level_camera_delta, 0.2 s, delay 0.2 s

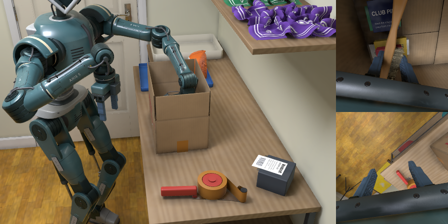R -212 699 1141, 1 100 0, 37 0 93, 70. L 65 937 1419, -2 100 0, 21 0 98, 35. Base. Camera 1828, -1 53 85, 100 1 0

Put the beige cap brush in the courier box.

R500500500 L501506501500500500495 B500500500
